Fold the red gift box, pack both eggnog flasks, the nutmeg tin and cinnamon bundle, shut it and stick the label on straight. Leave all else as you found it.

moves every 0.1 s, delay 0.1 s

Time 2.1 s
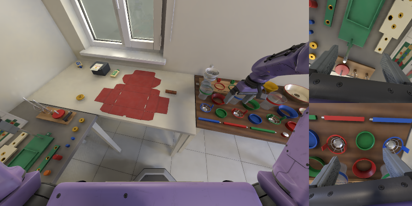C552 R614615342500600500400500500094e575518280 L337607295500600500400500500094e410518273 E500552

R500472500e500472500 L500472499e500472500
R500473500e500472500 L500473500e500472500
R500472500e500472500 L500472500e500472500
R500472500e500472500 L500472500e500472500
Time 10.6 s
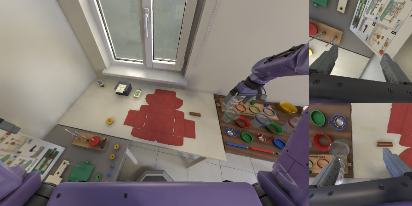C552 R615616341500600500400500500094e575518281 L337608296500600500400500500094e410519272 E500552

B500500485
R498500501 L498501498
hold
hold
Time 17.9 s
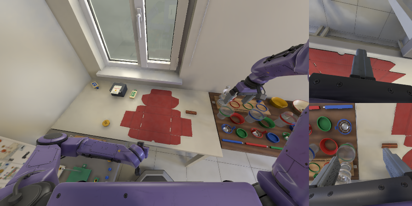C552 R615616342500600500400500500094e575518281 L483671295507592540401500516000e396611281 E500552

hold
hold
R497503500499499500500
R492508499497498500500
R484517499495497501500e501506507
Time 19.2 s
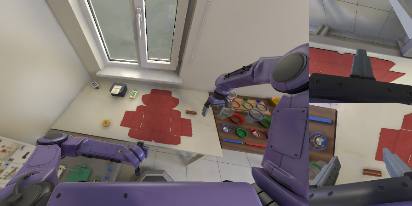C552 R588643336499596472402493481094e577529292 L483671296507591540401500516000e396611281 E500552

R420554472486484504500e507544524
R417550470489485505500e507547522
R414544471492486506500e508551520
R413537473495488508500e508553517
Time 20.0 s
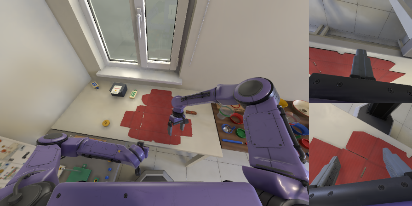C552 R534670320498589455413476456094e580561305 L483671296507591540401500516000e396611281 E500552

R430498507509507512500e512552498
R439493516510512512500e514553494
R449488525511516511500e514549491
R461486532511520510500e514545489
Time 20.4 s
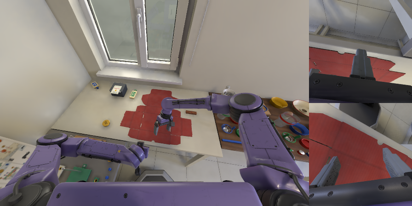C552 R511670322484592464414469460094e584578305 L483671296507591540401500516000e396611281 E500552

R473485538511523509500e514542487
R484485542510525508500e514539485
R495486543509525507500e513536484
R505488543508525505500e512531484
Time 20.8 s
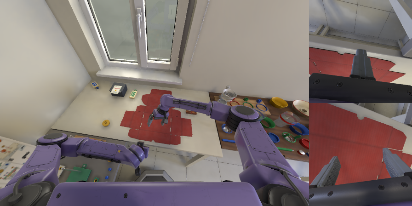C552 R502665334468593480409464479094e588592302 L483671296507591540401500516000e396611281 E500552

R511490541507524504500e511527484
R516493538506523503500e511523485
R518495533505520503500e509520487
R518496527504517502500e508516489
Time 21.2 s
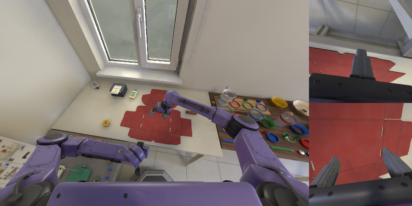C552 R505662347461592497408461501094e591601297 L483671296507591540401500516000e396611281 E500552

R516497521503514501500e506512491
R512498514502510500500e503508494
R507499508501506500500
hold
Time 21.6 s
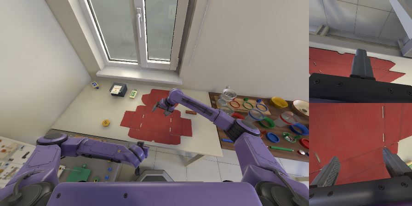C552 R510661354460591506410460513094e593606293 L483671296507591540401500516000e396611281 E500552

hold
hold
R500519500500500500460 L500504500
R500538500500500500460e493515495 L500509500
R500549500500500500460e490520493 L499513500
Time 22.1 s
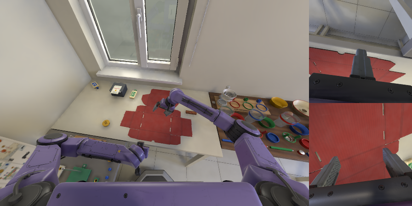C552 R511661354460591507410459515094e593606293 L483672296507591540401500516000e396611281 E500552

R500546500500500500460e489519493 L500514500
R500537500500500500460 L500513500
R500528500500500500460 L500513500
R500518500501500500481 L500513500
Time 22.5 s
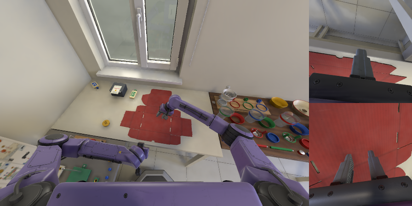C552 R511676354460591506410459515019e590612291 L483676296506591540401500516000e396612280 E500552

R500509498 L500514500
R499504490 L500514500
R497504480 L500514501
R496504472e513505490 L500514501
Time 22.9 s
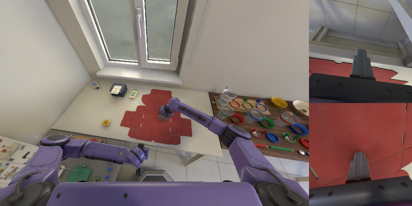C552 R511680354460591507410459514000e589613291 L483680296506591540401500516000e397613280 E500552

R495504469e512506489 L500513500
R496504475 L500513500
L500513501
R499506493
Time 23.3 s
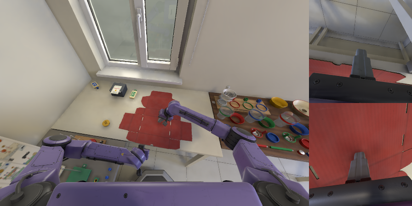C552 R509680346460591508410459514000e593614288 L483685296506591540401500516000e398614280 E500552

R500508497 L500505500
R500508498
R500508498
hold
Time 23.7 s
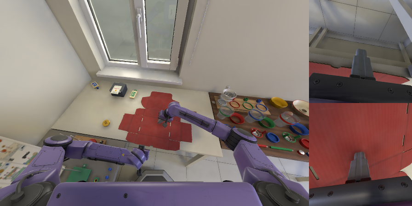C552 R509680345459591508410459514000e594615288 L483687296506591540401500516000e398615280 E500552

hold
hold
hold
L499500502
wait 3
L499500509499502500500
R500508499 L497500515500503500500
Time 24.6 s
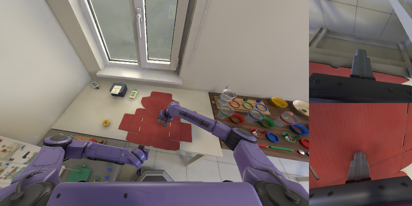C552 R509680346459591508410459514000e594615288 L482687296507591540401500516000e398615280 E500552

L497495517
L498489513502501500500
L500483510504500499500e496497499
L501478510507500499500
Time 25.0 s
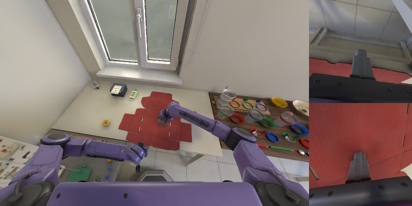C552 R509680346459591508410459514000e594615288 L482686300508591540402500518000e397612281 E500552

L502475515509500499500
L503473519510500498500
R500508499 L505474524508500498500
L506476527506500499500
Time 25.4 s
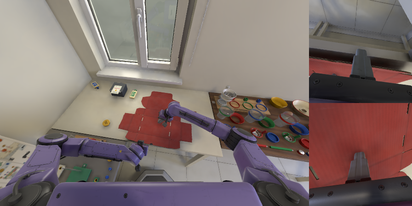C552 R509680346460591508410459515000e594615288 L482679303508588547402500518000e396611281 E500552

L506479530502500500500
L506481533498500501500
L506485536496500501500e506489513
L507489539495500501500e508490513
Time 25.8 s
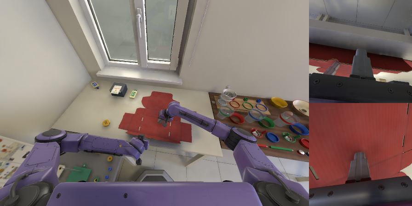C552 R509680346459591508410459515000e594615288 L484671311509586550402500519000e396608284 E500552

L507496540495500501500e511493513
L507504540494500501500e513495513
L506512536495500501500
L505516530496500500500
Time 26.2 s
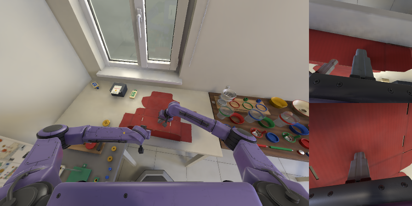C552 R509680346459591508410459515000e594615288 L485669321508589545402499519000e399605289 E500552

L504512521
L502507512
hold
hold
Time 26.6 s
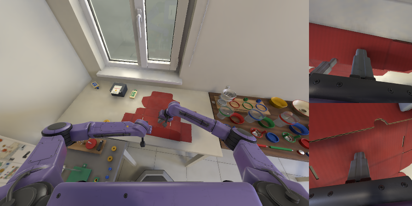C552 R509680347460591508410459515000e594615288 L487673329508591541402500519000e402605291 E500552

hold
hold
hold
hold
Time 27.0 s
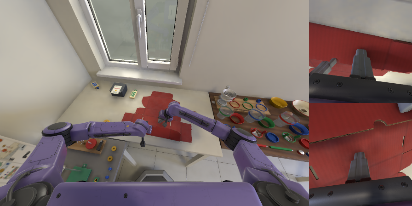C552 R509680346460591508410459515000e594615288 L487673329508591541402500519000e402605291 E500552

hold
L495496487497500501500
L488492469493500502500e486495493
L475495456489500502500e476493485
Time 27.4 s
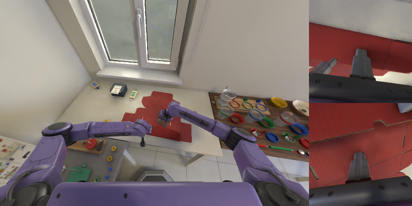C552 R509680346459591508410459514000e594615288 L487673329508591541402500519000e402605291 E500552

L463502454488500502500e468493477
L450510467490499502500e460489470
L442516481493499503500e460487466
L441523496497498508500e470490473
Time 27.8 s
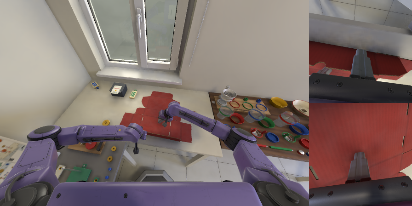C552 R509680346459591508410459515000e594615288 L477672315506595530402500519000e393602284 E500552

L446526505499498511500e483495482
L462519513500499507500e489495489
L477508518499500499500e489492490
L489498521499502491500e487489488
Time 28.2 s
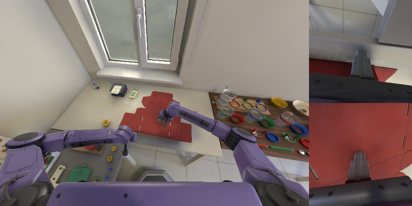C552 R509680346459591508410459515000e594615288 L459679315497596528402492517000e385600277 E500552

L493494522498502488500e487488488
L498493522495502488500e492490494
L503492523492502489500
L507492523490502490500
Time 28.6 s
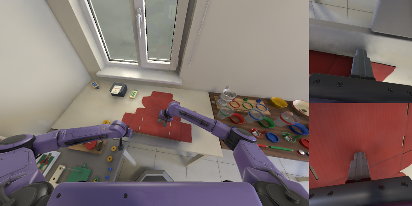C552 R509680346459591508410459514000e594615288 L456678321508596526402503519000e381596274 E500552

L510491524489502490500
L520490526485502492500
L531488527482502494500
L543490520479502498500e542505544
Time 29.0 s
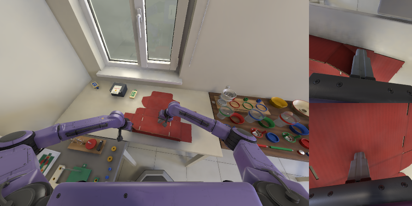C552 R509680346460591508410459514000e594615288 L459676328519597513403516520000e383595277 E500552

L548493510479502502500e549506544
L548498496483502506500e548505538
L543501486487502508500e543504530
L534505478493501507500
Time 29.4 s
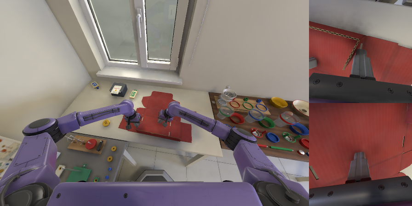C552 R509680346459591508410459514000e594614288 L473673333519598491404520518000e397596291 E500552

L525508475496501505500
L516508478499500503500
L509506483
L504504490501500501500
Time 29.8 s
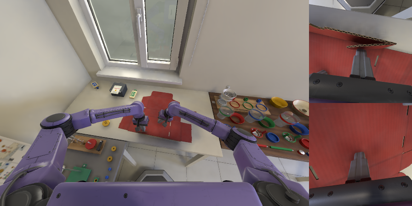C552 R509680346459591508410459514000e594614288 L483674325512598484403514518000e405597296 E500552

hold
hold
hold
hold
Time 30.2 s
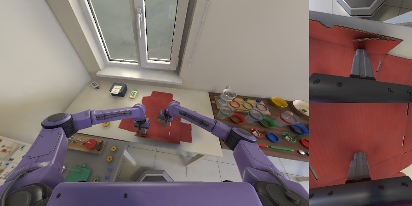C552 R509680346459591508410459514000e594614288 L484675323511598485403513518000e405597296 E500552

hold
L502501518502499496500
L504501534505499492500e500507497
L506500549508498488500e501509497
R501504497 L506499550508498488500e502509497
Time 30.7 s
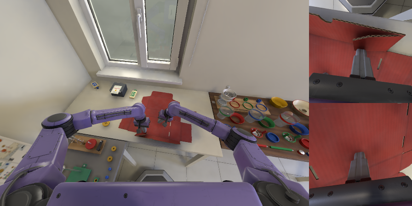C552 R509680346459591508410459514000e594614288 L484675327514598487403516518000e406597296 E500552

R508488496498500494500 L505499537506498491500
R517469492497501489500e510480508 L505499522504499494500
R525452487497502485500e516472509 L512501514501500493500
R528444479497502483500e519468508 L521502515500500490500
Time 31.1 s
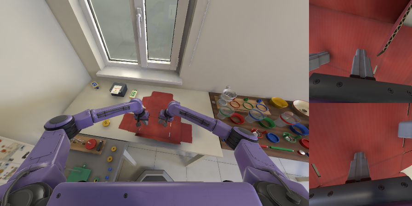C552 R511677344464593506408463515000e595612288 L486675339525597494405526518000e407600295 E500552

R529450466498502481500e522468504 L527506517498500488500
R529459455499501481500e521470501 L526511517498500488500
R526468446500501482500e520474498 L518517513499500491500
R522475440501500483500e518477497 L510520507
